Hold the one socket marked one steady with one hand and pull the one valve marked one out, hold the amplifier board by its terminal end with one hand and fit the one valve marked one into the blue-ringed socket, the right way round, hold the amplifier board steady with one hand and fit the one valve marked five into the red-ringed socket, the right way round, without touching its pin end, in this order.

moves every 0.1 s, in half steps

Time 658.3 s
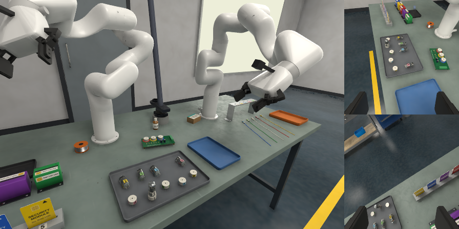C523 R421515346533565431407534488089e461495474 L565544386423560479471497596089e575470492

R500500500500500500460 L500500500500500500460
R503506497501496502460 L497502497500500500460
R511516495501488504460 L492506492498500501460
R522528490502478506460 L479514483496500501500
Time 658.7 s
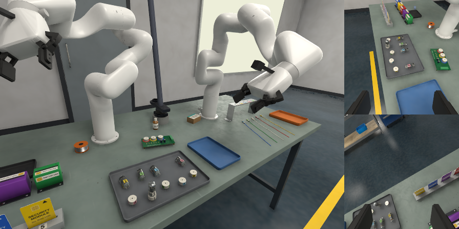C523 R422517345535566434407532482076e460494474 L564544385423560478471498596081e575470491

R529538486502470508460 L468520473492498502460
R533544485503464510460 L460526465491496505460
R535544484501464510500 L457528462491496505467
R535544484501464510500e466464474 L454528460490496503500
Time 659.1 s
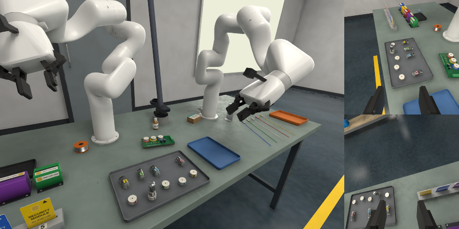C523 R430527342547570445413526459040e451486471 L555550377422556473470503595045e575471487

R538548486501462510500 L454528460490496503500
R538548486500462506500 L455530462491496505500
R538548488499464504500 L453532463493494504500
R538546488497464505500 L451530463493494504500
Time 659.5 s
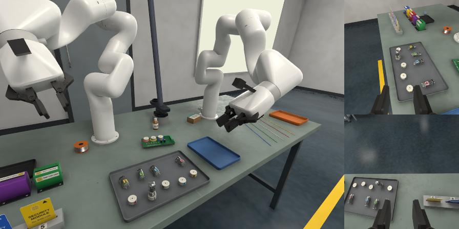C523 R438537339556572460427521435032e443478463 L545557369421552468467507594035e574474481

R539546490497464505500 L451530465493494504500
R539550492497464503500 L454534467495492503500
R541550491496462501500 L452534467495492503500
R542548493496462499500 L451534470495492503500
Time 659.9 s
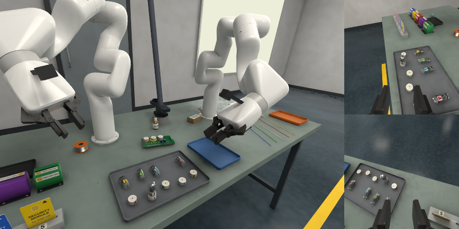C523 R447548336564573475448518417032e435472452 L534564362421548463462510592035e573477474

R542548493496464499500 L453534471497492503500
R543552497495464497500 L450536474499492504500
R543550497493464496500 L452536474499492504500
R543552499492464494500 L450538476501492502500
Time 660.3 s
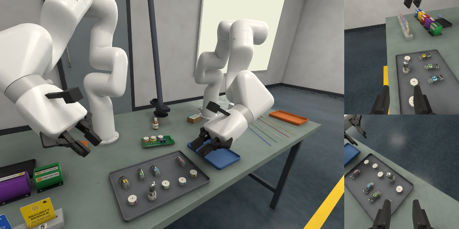C523 R456559336570570491473515405032e429468437 L524572356422546459458509590035e571482467

R545550498492464494500 L451538478501490502500
R546552500494464491500 L449540480502490501500
R546550502494464491500 L452542484504490501500
R545552507493466489500 L452540484505490503500
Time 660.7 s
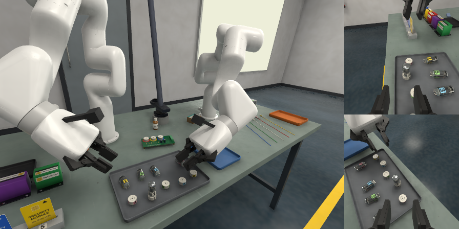C523 R465569336574567506497511401032e425468420 L514580353424546455452506588035e568487460

R548552508491466488500 L451542486507490502500
R546554509493466487500 L451544488506492500500
R550552508492466486500 L453538488506492500500
R541546508493470487500 L468532490506492500500
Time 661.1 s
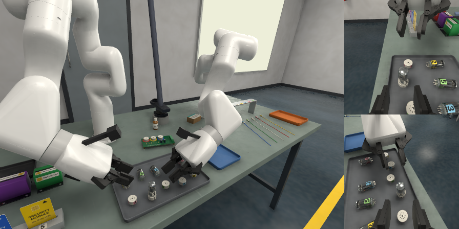C523 R477582338577559524527503404032e423472403 L503590350426548453446501584035e564493454

R530534504494478491500e491522449 L476520496
R517520502497488495500 L489510497
R506508500499496498500 L496504499500498500500
hold
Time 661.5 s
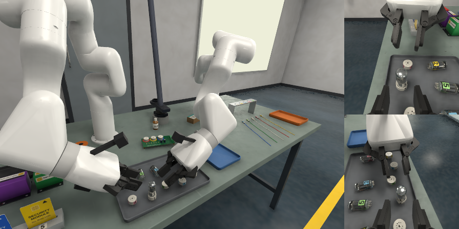C523 R480585338577557529535500406032e422475395 L501592349427548452445500583035e563496452

hold
R501500502 L498502499
R507504504 L488512493
R517512508500498500500 L476526486
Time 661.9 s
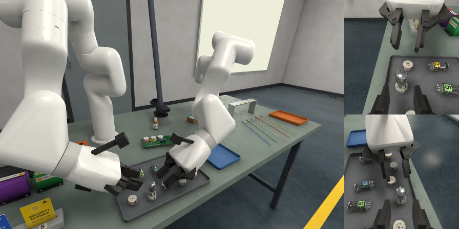C523 R481586339577557529535500406032e422475396 L499594348427548452445500583035e562497451

R533520514500496500500 L465540478
R543526515 L464544474
R541522516500498500500 L473536482
R528518513 L489520490500500500465
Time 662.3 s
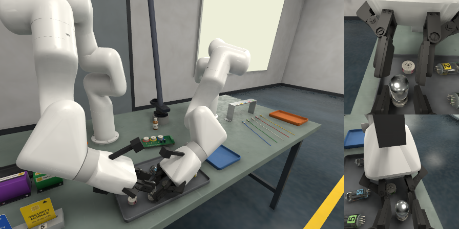C523 R489591342576557531537500407032e424477392 L492602344427548452445500584035e558506446

R519510507 L498504494
R512506507
hold
L500500500
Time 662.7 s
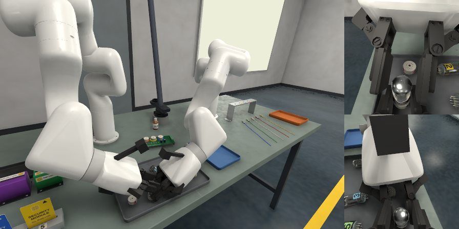C523 R491592343576557531537500407032e424477392 L492602344427548452445500584025e558507445

hold
R500500500500500500468
hold
hold
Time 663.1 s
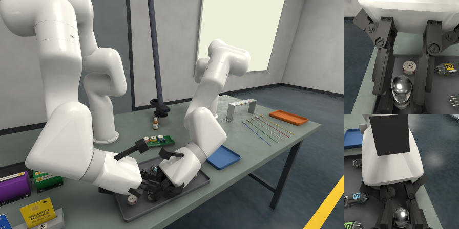C523 R491592343576557531537500407026e424477392 L492602344427548452445500584024e558507445

hold
hold
hold
hold
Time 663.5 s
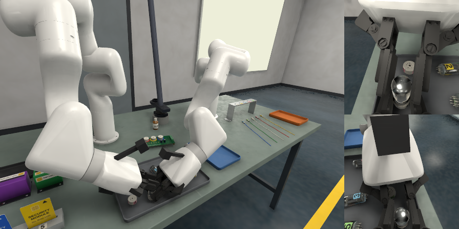C523 R491592343576557531538500407021e424477392 L492602344427548452445500584024e558507445

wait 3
R500498500 L500504500
R500494500 L500510500
R500490500 L500514500
R502484499 L502520501
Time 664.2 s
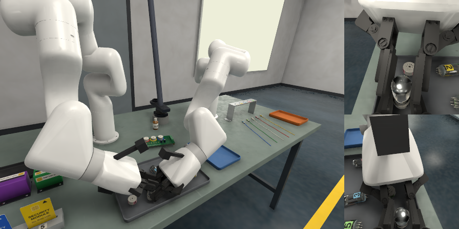C523 R491591343576558530537500407021e424477392 L492602343426548452445500584024e558507445

R502482501 L503528503
R505478503 L505534505503498497500
R505478503 L505536505
R501490502
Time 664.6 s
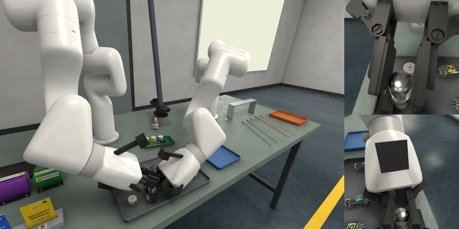C523 R491588343576557530537500407021e425476395 L492602343427548452445501584024e557508445

R498496501 L506530507
L506526507
hold
hold
R491496496 L506512507
